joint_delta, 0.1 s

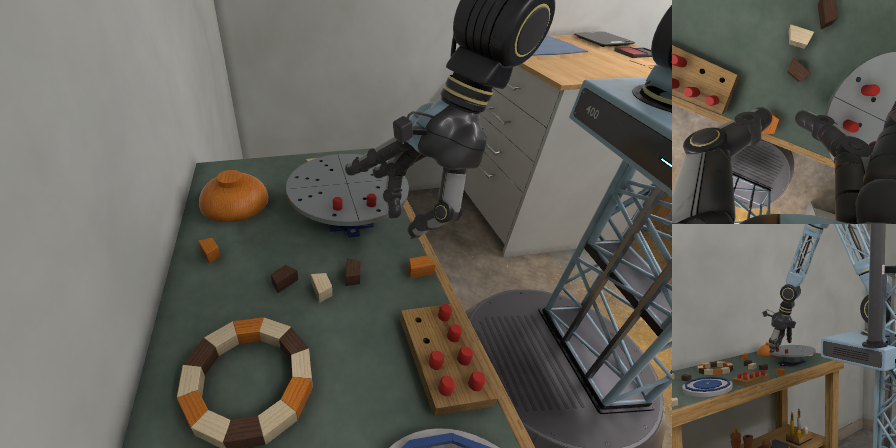R joints -14 20 2 137 -17 4 95, 559 139 131, 32 8 -95, 45 -89 8, 27, tips 0 -26 176, 30 122 159, 0 24 178, -30 118 163. Torso joints 555. Base. Camera 693 597 490, -4 -78 -63, -100 6 -1

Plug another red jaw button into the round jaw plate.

R531503580499494504456499t500500500i500503497m500500500r500506495
